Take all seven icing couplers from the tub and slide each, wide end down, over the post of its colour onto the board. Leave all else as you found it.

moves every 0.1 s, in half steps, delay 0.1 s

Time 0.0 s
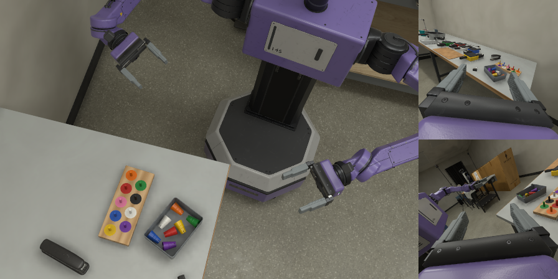C565 R477830451570507429431530434094e484829560 L573832362407507463463505593094e699806413

hold
R500506500 L500506500
R500520500e500518500 L500520500e500518500
R500538500e500536500 L500538500e500536500
R500552500e500552500 L500552500e500552500
R500552500e500558500 L500552500e502556501
R500542500e500546500 L500542500e502546501
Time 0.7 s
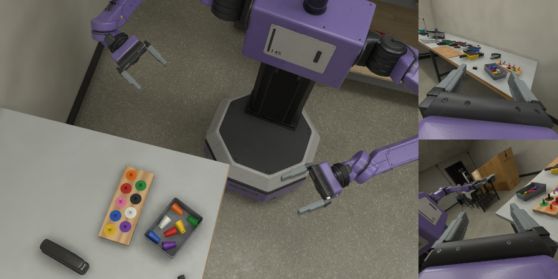C565 R477834451570507429431530434094e484833560 L573837362407507463463505593094e699810413

hold
hold
hold
hold
R504504490
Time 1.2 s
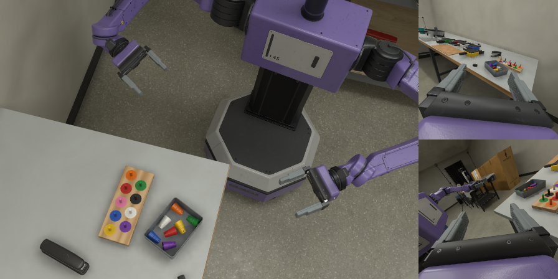C565 R477840451570507429431530434094e484839560 L573842362407507463463505593094e699816413

R508506479502500501500
R516510456504498505500
R524516430508496510500
R535524402513492520500
R543530378520488529500
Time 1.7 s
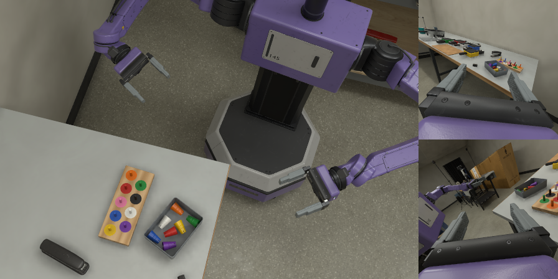C565 R480841444571510431431529434094e481837557 L573842362407507463463505593094e699816413

R549536361523484538500
R552538351526484542460
R554540348525484546460
R554540345524484548460
R554540345522484549462
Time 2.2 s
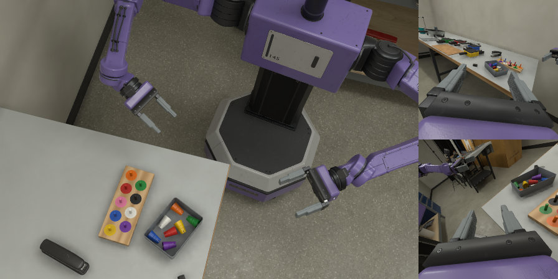C565 R489849417572539443432523430047e464824534 L573842362407507463463505593094e699816413

R554538345520484548500
R555540346517486548500
R554542348516486550500
R552548351513486551500
R550550359512486550500e571460321
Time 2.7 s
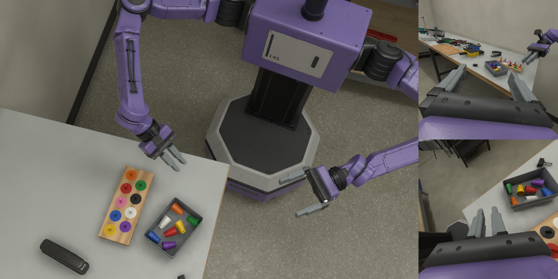C565 R499856390563565456435512425018e462808497 L573842362407507463463505593094e699816413

R545550375508488540500
R538548397505492529500
R528540425
R516530451499500509500
R510518473
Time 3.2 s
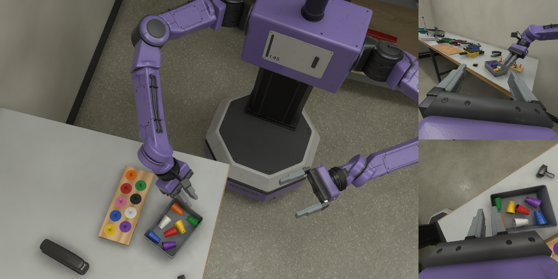C565 R507865366547581466440502420018e475804467 L573842362407507463463505593094e699816413

hold
R500502496499500502500
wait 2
R500500500
hold
R500506500
R500512500
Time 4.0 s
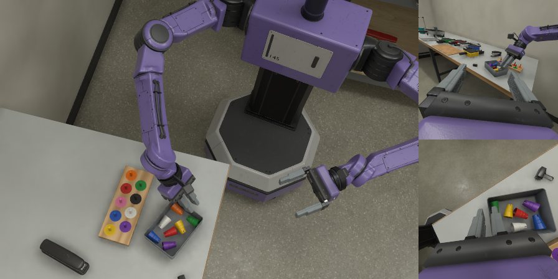C565 R508868363546582465440500420018e477805464 L573842362407507463463505593094e699816413

R498524499
R498532499
R498538499
R500536500
R500528500
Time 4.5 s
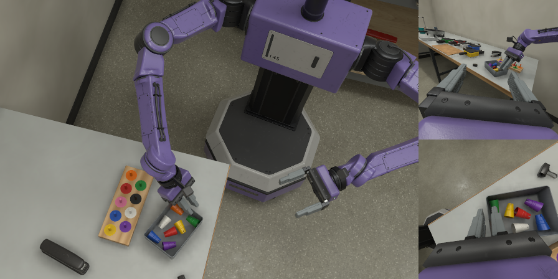C565 R508872363546582465440500420018e477806463 L573842362407507463463505593094e699816413

R500520500
hold
hold
hold
R500500500500500500494
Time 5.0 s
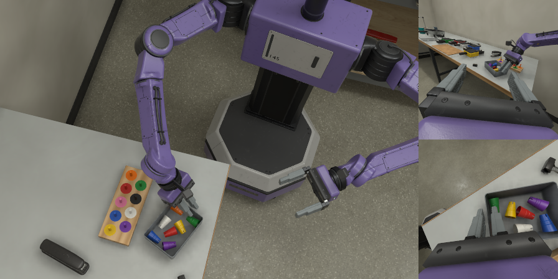C565 R508876363546582465440500420018e477808462 L573842362407507463463505593094e699816413

hold
hold
R500500500500500500496
hold
R500500500500500500497
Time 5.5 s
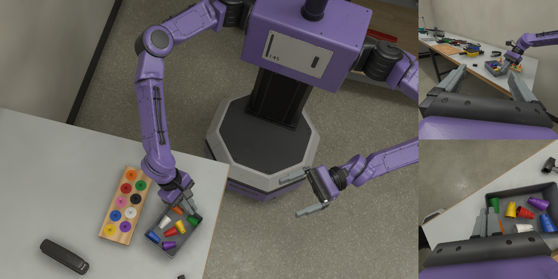C565 R508876363546582465440500420006e477808462 L573842362407507463463505593094e699816413

hold
hold
hold
hold
R502500504
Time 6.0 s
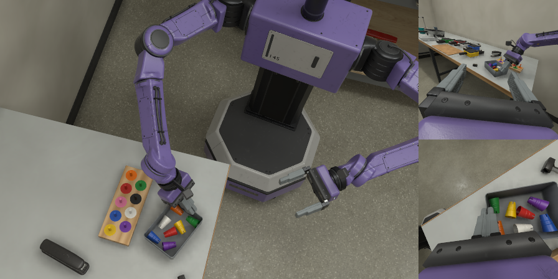C565 R508876362546582465440499420003e477808462 L573842362407507463463505593094e699816413

R502500508
R505500515
R505500522e487498518
R510500530e482496524
R513500539
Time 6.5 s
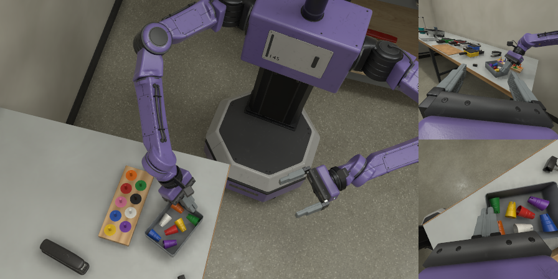C565 R509876365545582465440499420003e476807464 L573842362407507463463505593094e699816413

R515500547
R517500555
R519500561
R519500564
R520500567
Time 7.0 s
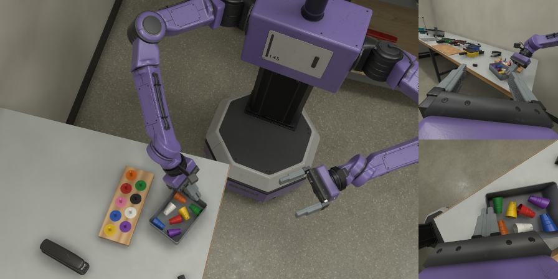C565 R512876374545582465440499420003e472805471 L573842362407507463463505593094e699816413

R520500567e478486550
R520500567e479492548
R521500565e480492551
R521500565e483494546
R520500562
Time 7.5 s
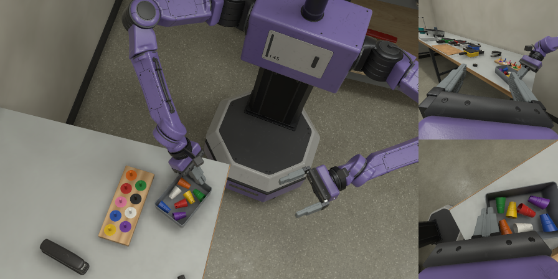C565 R515876387545582465439499420003e468802481 L573842362407507463463505593094e699816413

R518500558
R515500552
R513500543
R511500535
R509500524
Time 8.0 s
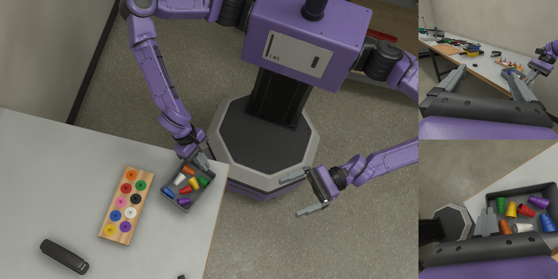C565 R518876398545582465440499420003e465800489 L573842362407507463463505593094e699816413

R507500516
hold
R501502506
hold
hold
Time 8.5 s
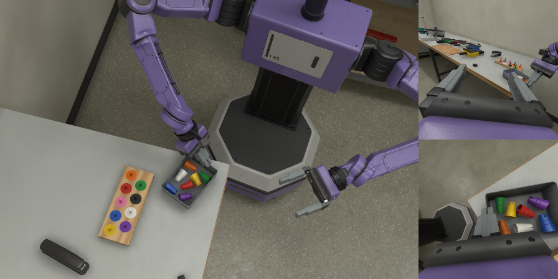C565 R519876401546582465440499420003e465799492 L573842362407507463463505593094e699816413

hold
R500500500503500499516
hold
hold
hold
hold
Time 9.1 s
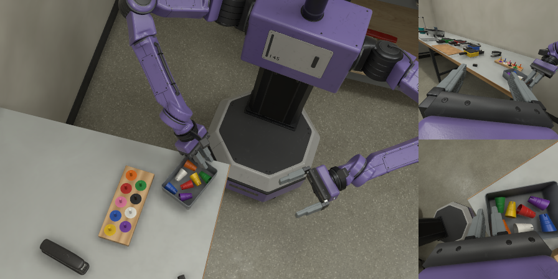C565 R519876401546582466440500420019e465799492 L573842362407507463463505593094e699816413

hold
R500492500
R500482500
R500462500497494501500
R498444499497482501500e497500512
R490436489492460502500
R479438477490436501500
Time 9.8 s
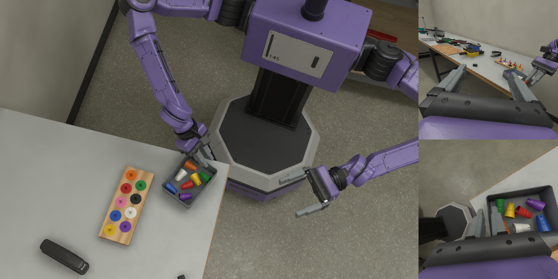C565 R519871401546582466442500419019e465798493 L573842362407507463463505593094e699816413

R463456458487416502500
R450472443485404498505
R445488437484402495500e534542385
R446500438485406493500
R456514449486418492500
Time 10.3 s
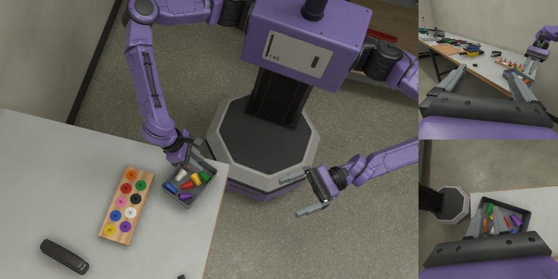C565 R513863394557581485484493402024e467803481 L573842362407507463463505593094e699816413

R465524462490434494500
R477528476493454496500
R487528487496472500500
hold
hold
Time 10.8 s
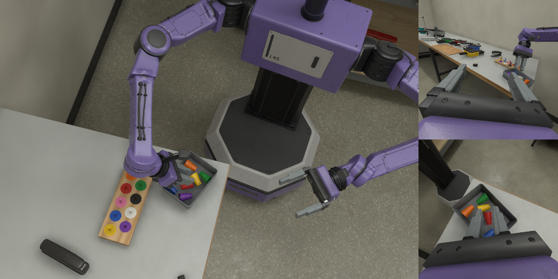C565 R505867385562577510533485407024e477811463 L573842362407507463463505593094e699816413

hold
R500502500500500500500
hold
hold
R498506499
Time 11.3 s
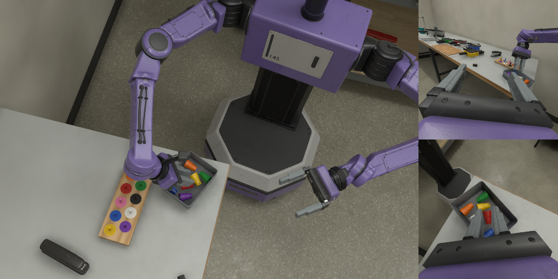C565 R505868385562578511535485408024e477811462 L573842362407507463463505593094e699816413

R498514499
R500530500
R500542500
R500548500
R499546502
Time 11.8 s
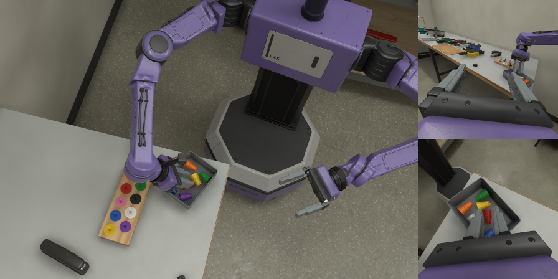C565 R505873385562578511535485408024e478813461 L573842362407507463463505593094e699816413

R499542502
R500536500
R500526500
R500518500
R500510500e498512499
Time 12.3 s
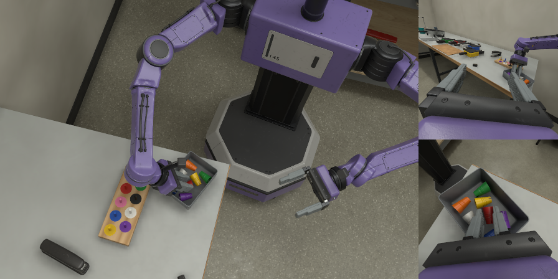C565 R505880385562578511535485408024e478816460 L573842362407507463463505593094e699816413

hold
hold
hold
hold
R500500500500500500494
hold
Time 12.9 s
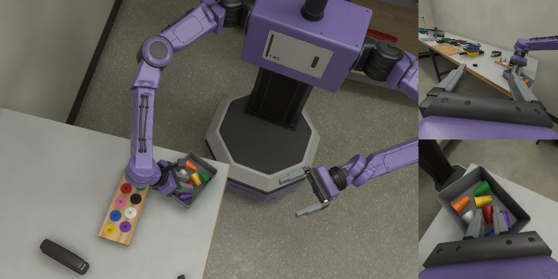C565 R505881385562578511535485408024e478818460 L573842362407507463463505593094e699816413

hold
hold
R500500500500500500494
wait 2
R500494500
R500486500
R500468500
R500448500497498501500
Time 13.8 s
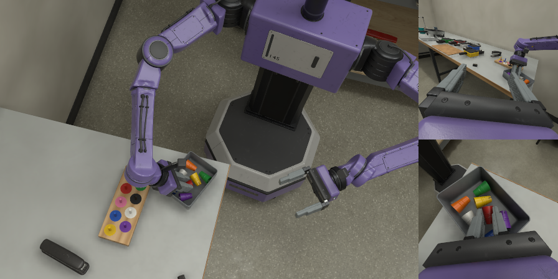C565 R505880385562578511535485408021e478817460 L573842362407507463463505593094e699816413

R496418500486488508500
R486398500469476516500
R465408499446458526500e469450554
R444432498429444531500e459470566
R425462496417434531500
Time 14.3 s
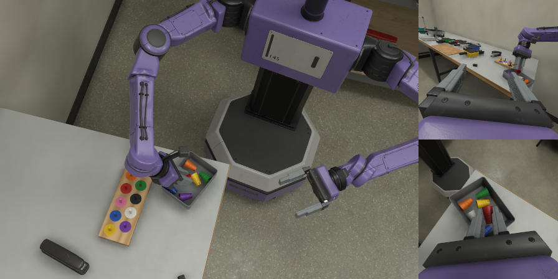C565 R504868385558581507542478412021e475809465 L573842362407507463463505593094e699816413

R413480493411428530500
R406492491410426527500
R404496492410424527500
R404498492411422530500
R404498492410424531500e470550575
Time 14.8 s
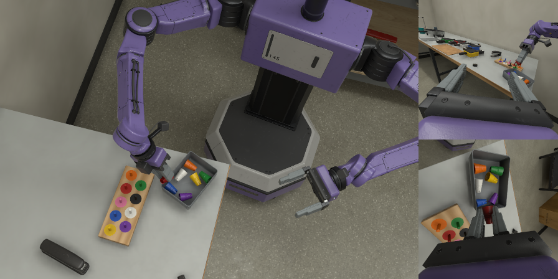C565 R487861383543587477582452469021e466811480 L573842362407507463463505593094e699816413

R405500493411428534500e475554571
R407500494409434533500
R413502496411442530500
R420504495415448523500
R432512496424458516500
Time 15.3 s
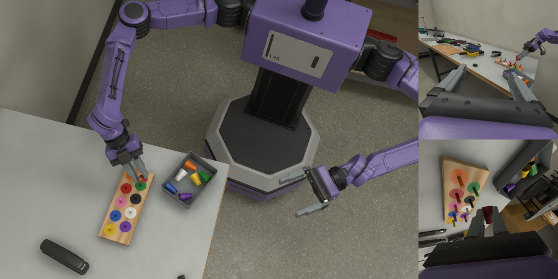C565 R469861382545573448589472537021e461820493 L573842362407507463463505593094e699816413

R444520496435466509500
R460528496455478505500
R475528499471486501500
R488522500486494500500
R497512501
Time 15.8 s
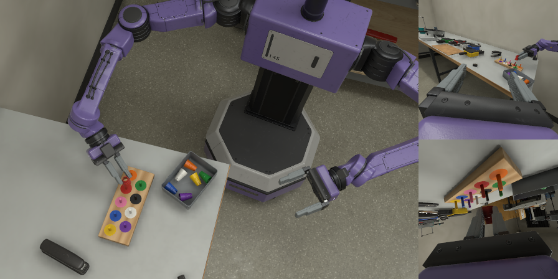C565 R458865381554552433579498562021e461828495 L573842362407507463463505593094e699816413

hold
hold
hold
R500506500499498502500
R500512500498498503500
R499522502497496505500
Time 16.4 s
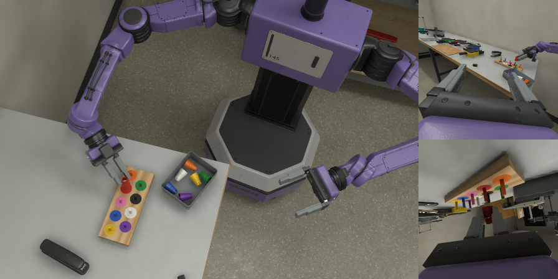C565 R458866381554550433578500563021e461829495 L573842362407507463463505593094e699816413

R499532502497496505500
R499540502497496505500
R500542500
R500540500
R500532500
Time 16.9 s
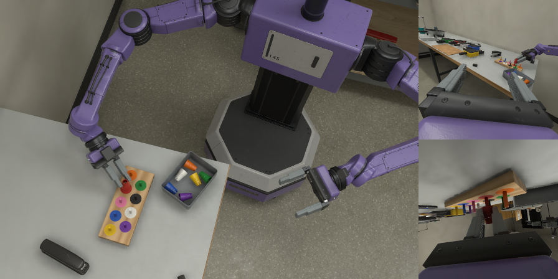C565 R458873381555550433576504565021e462831494 L573842362407507463463505593094e699816413

R502524501
R502516501
hold
hold
hold
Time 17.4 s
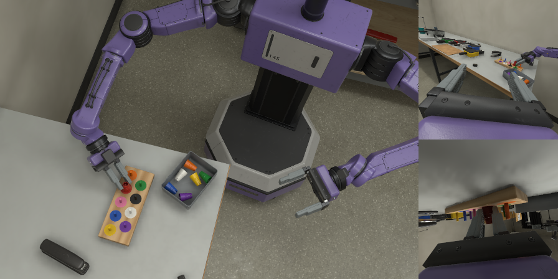C565 R458877381554550433576504565021e462833493 L573842362407507463463505593094e699816413

R500502500502500501510
R500502500502500501507
hold
hold
hold
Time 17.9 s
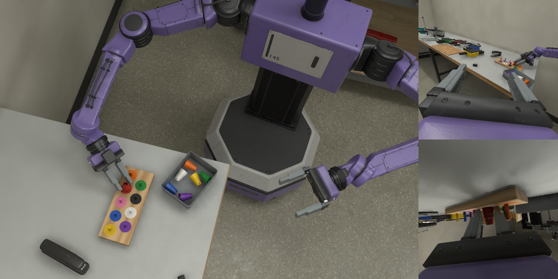C565 R458877381554551433576504565028e462833493 L573842362407507463463505593094e699816413

hold
R500490500
R500476500
R500450500
R506430501505500503500e494476513
R534426507523500519500e492456514
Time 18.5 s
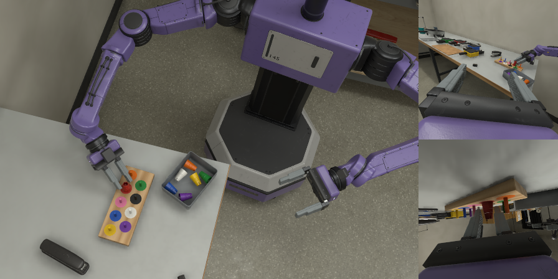C565 R458873381554551433576504565028e462832493 L573842362407507463463505593094e699816413

R565436512545502537500e492442505
R595458517567502556500
R611478522579504566500 L503500499
R617492523587506573500
R619498524590508575500
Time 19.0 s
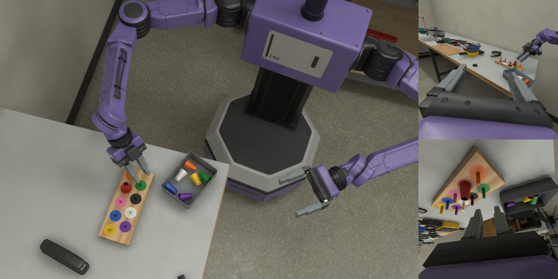C565 R471864384539579453575502566028e461821493 L573842362407507463463505593094e699816413

R620500527592508576500
R620498527594506577500e618412326
R620496527592504576500e653422322
R616498525589504572500e682446328
R605506520577502562500
